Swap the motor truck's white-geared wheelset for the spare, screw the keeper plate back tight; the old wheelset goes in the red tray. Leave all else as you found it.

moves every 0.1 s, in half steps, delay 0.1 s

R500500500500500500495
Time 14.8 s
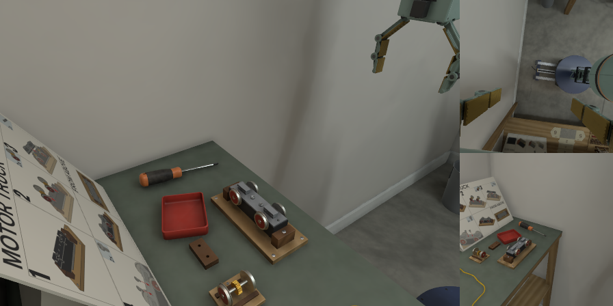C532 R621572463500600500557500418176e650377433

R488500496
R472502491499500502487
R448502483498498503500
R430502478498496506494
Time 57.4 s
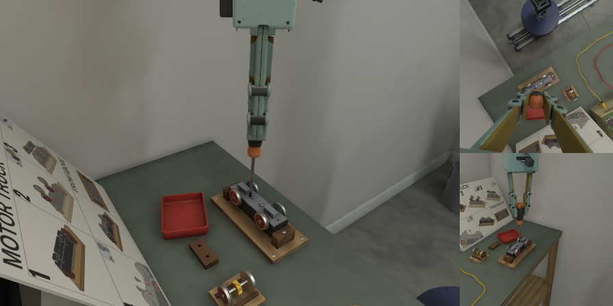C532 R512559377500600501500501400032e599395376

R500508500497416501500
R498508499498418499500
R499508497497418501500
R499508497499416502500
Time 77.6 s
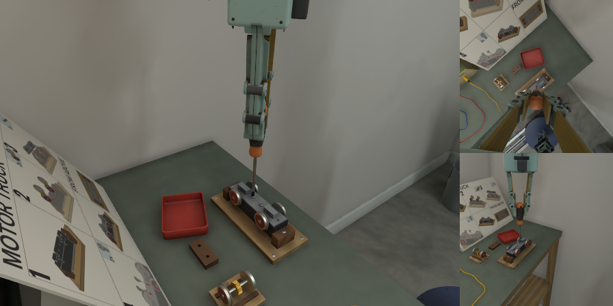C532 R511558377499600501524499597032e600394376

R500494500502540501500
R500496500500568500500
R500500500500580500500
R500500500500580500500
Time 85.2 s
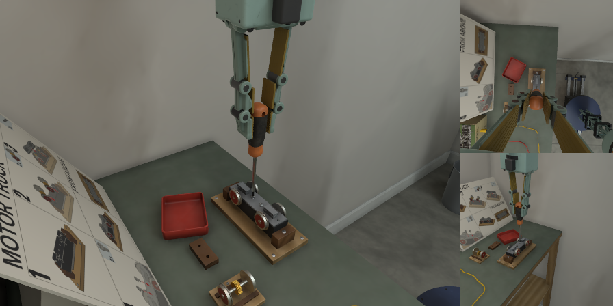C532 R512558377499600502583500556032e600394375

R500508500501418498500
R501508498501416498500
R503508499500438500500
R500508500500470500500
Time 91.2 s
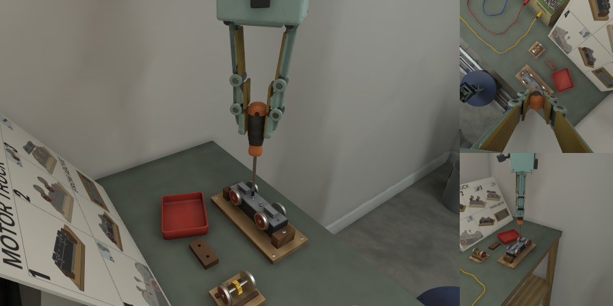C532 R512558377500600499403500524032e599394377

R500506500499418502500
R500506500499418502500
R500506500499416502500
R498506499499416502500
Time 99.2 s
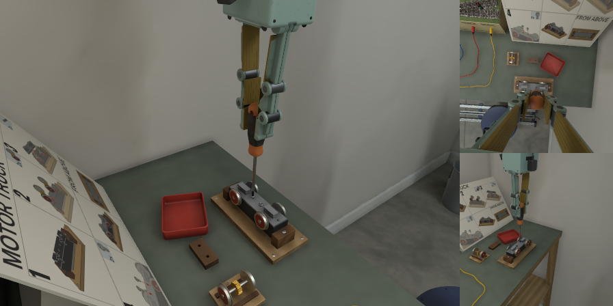C532 R512558377497600500442499582032e600394376

R502506501500418500500
R500506500500418500500
R500506500500418500500
R500506500500418500500
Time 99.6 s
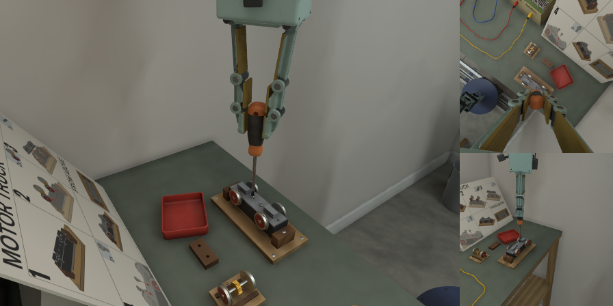C532 R512558377499600498407499536032e600394377

R500506500500418500500
R500506500500418500500
R500506500500416500500
R500506500500414500500
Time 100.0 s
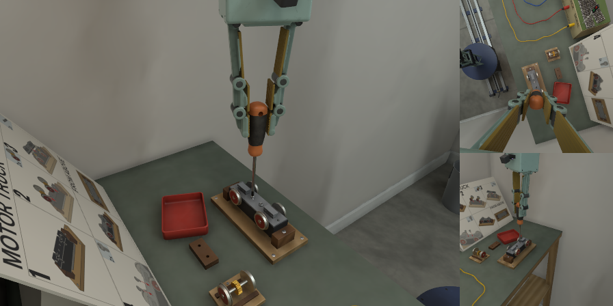C532 R512558377500600498403500477032e599395377

R500506500500414500500
R500506500497414501500
R500506500497414501500
R500506500498414499500
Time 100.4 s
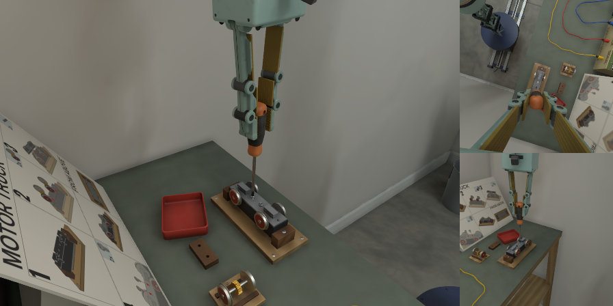C532 R512558377502600499435500424032e598396377

R501506498500414500500
R501506498499412502500
R501506498497414501500
R500506500498414499500
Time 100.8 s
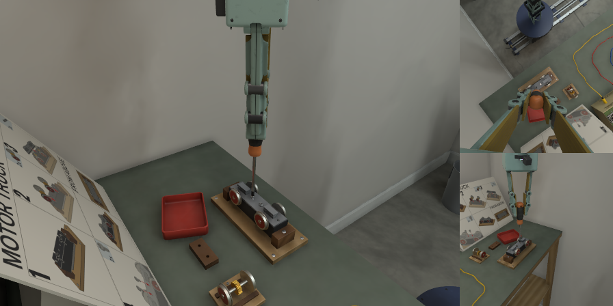C532 R512558377503600501500501400032e598396376

R500506500498414499500
R501506498498414499500
R501506498498414499500
R501506498498414499500
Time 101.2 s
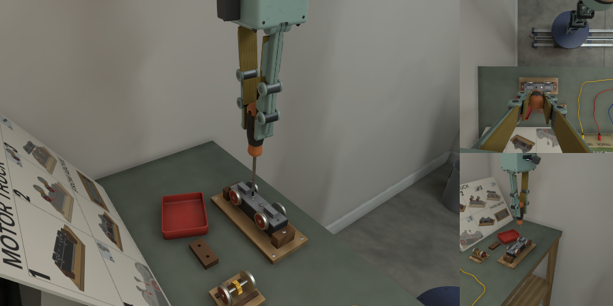C532 R512558377503600502552501415032e598396375

R501506498498412499500
R501506498498412499500
R501506498498414499500
R500506500498414499500
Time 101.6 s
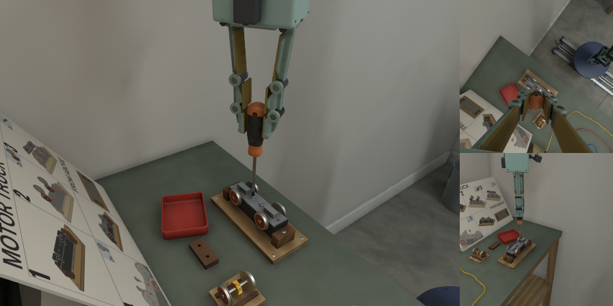C532 R512558377501600504593500463032e598395375

R500506500498414499500
R500506500499416497500
R501506498498416499500
R501506498498416499500
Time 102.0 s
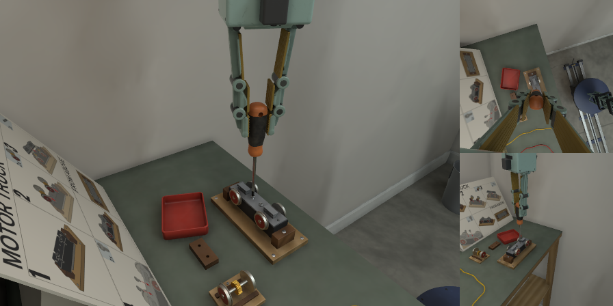C532 R512558377499600504595499531032e599394375

R501506498498418499500
R501506498499418497500
R500506500500418500500
R502506501500418500500
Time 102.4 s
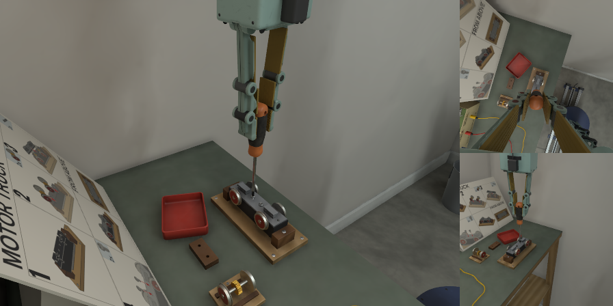C532 R511558377498600503566499575032e600394375

R502506501498428499500
R500506500501460498500
R501506498501486498500
R501506498
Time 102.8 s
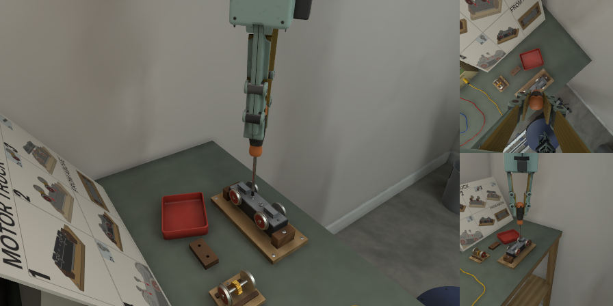C532 R512558377497600502525499597032e600394376

hold
R500504500
R502498501500498500500
R502492501
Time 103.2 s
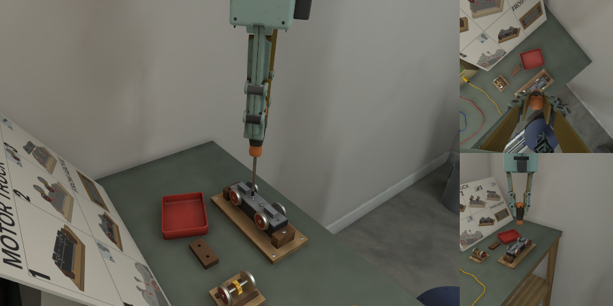C532 R511558377497600502524499597032e600394375

R502490501
R499494502500510500500
R495498504498544496500
R494498505496574495500
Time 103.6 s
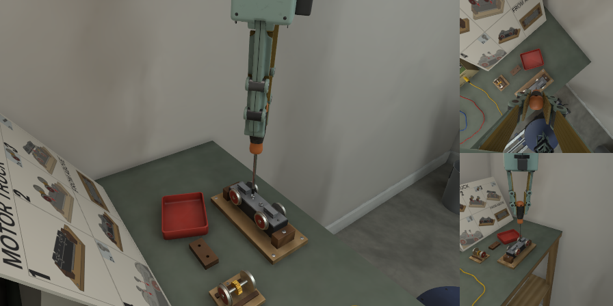C532 R512557377497600502527499596032e601393376

R495498507496584495500
R501496506498584499500
R505496503501582503500
R506496499501580503500
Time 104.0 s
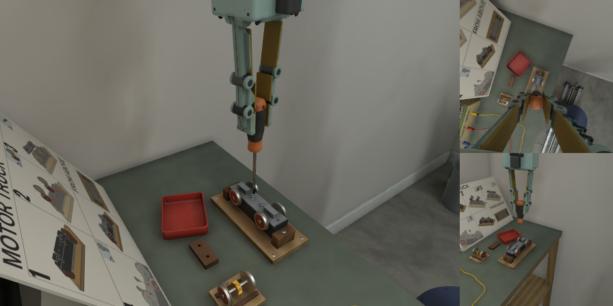C532 R511556378501600500580499559032e600394377

R508498496500580500500
R508498496501580498500
R506498495501580498500
R507498493500582500500
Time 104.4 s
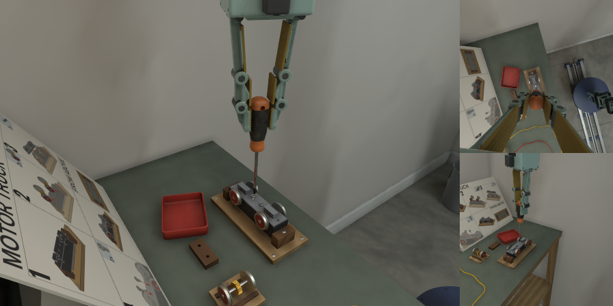C532 R512556378500600501599500511032e601393377

R507500493500582500500
R508500491500582500500
R508500491500580500500
R507500490500580500500
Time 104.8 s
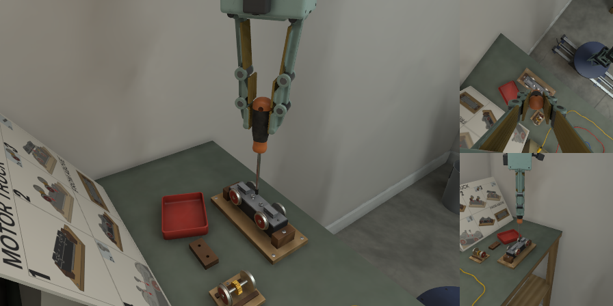C532 R514556376500600501588500452032e602393376

R507500490500580500500
R505500489500582500500
R504498491500582500500
R504498491499582502500
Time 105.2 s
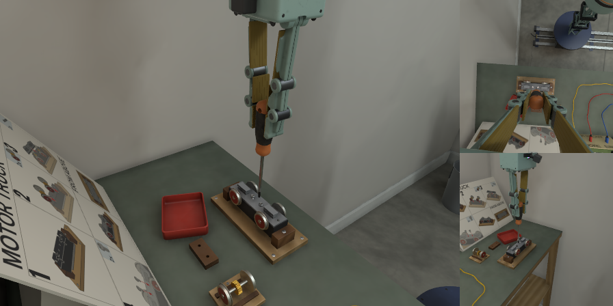C532 R516556374500600501537501407032e602392374

R504500491499580502500
R502500490500580500500
R502498490500580500500
R501500491500582500500
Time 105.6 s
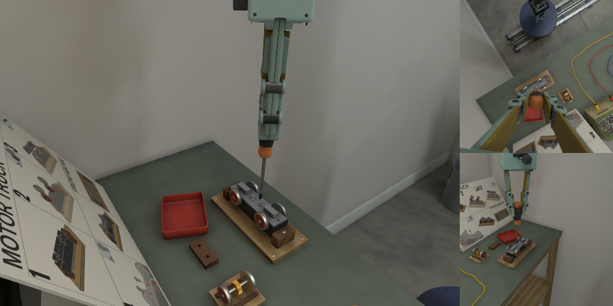C532 R516556372500600501485501401032e603392373

R500500493499582502500
R497500493499582502500
R498500496500580500500
R497500498500580500500
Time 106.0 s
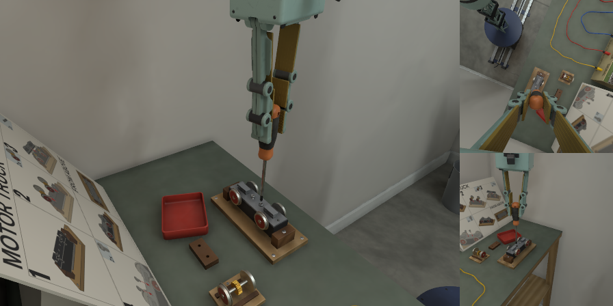C532 R516556370500600501431500428032e603391373

R496502499500582500500
R496500499500582500500
R496500499499580502500
R496502502499580502500
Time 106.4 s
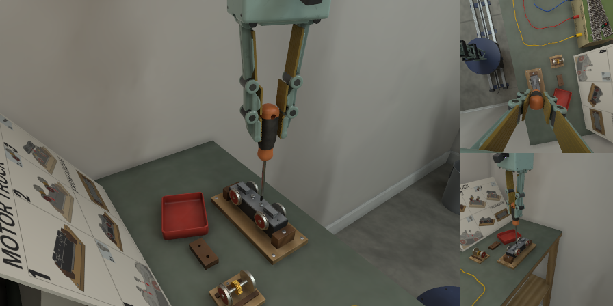C532 R515556370500600501402501481032e602392372

R496502502500582500500
R496502502500582500500
R496502502502580501500
R498502503502580501500
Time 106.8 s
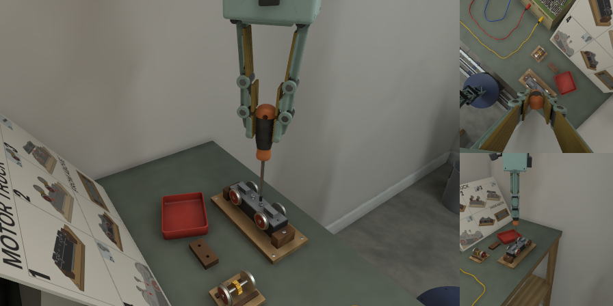C532 R514557370500600500409500540032e602393373

R498502503500582500500
R499502504500582500500
R499500504500580500500
R501500503502560501500
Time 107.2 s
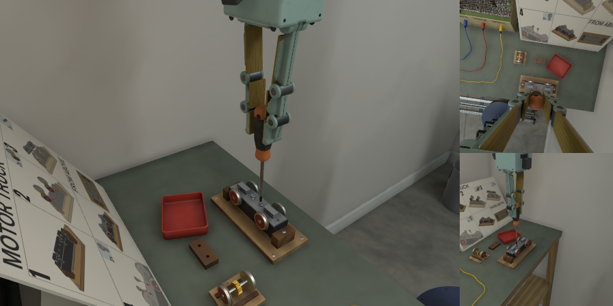C532 R514557371500600500448500586032e601393373

R499500502500528500500
R500500500
hold
hold
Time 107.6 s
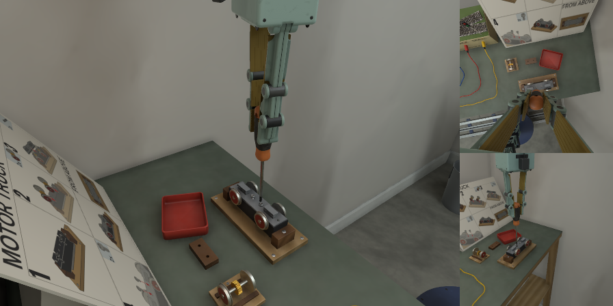C532 R514557371500600500473500596032e601393373

R504502501501502503500
R510504500500502507500
R512506501499500509500
R504506501
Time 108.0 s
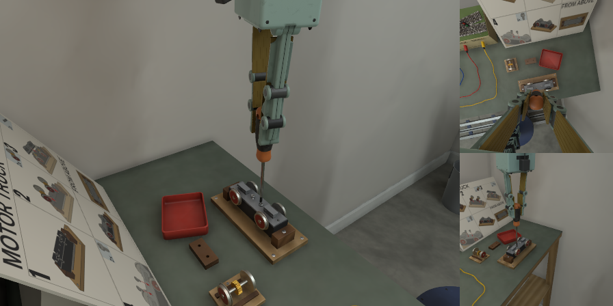C532 R515558372498600500474499597032e602392373

R499508502
R498510499
R498508499500480500500
R500508500499450502500
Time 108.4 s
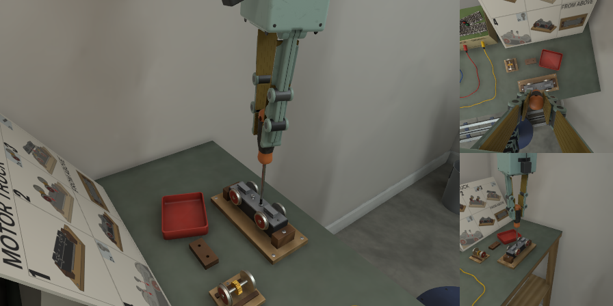C532 R515559372497600500474499597032e603392373

R500508500500430500500
R500506500500424500500
R498506499500422500500
R498506499500420500500
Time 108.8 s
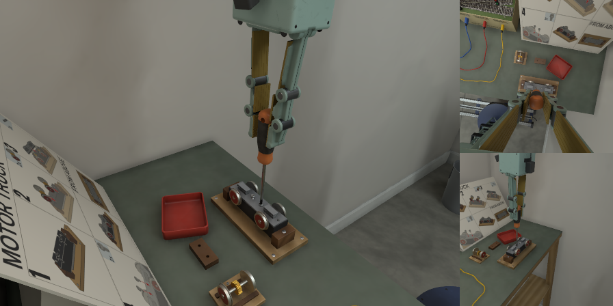C532 R516559372497600499434499575032e602392374

R498506499500420500500
R501506498500420500500
R500506500499420502500
R501506498499418502500
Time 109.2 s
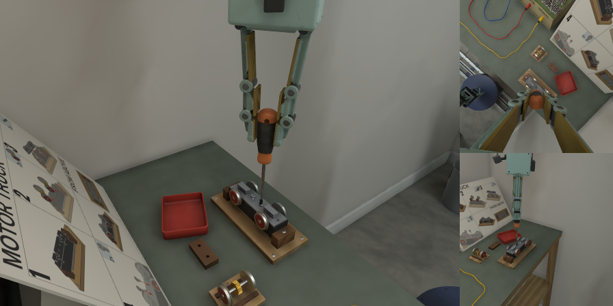C532 R515559372499600498403499526032e601393375

R498506499500418500500
R498506499500418500500
R500506500499416502500
R501506498499416502500
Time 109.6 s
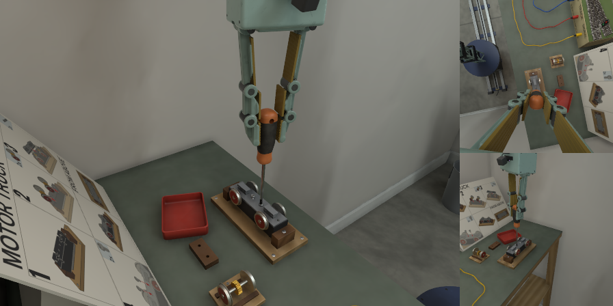C532 R515559372501600497406500467032e600394375

R499506497500416500500
R499506497500414500500
R501506498499414502500
R501506498499414502500
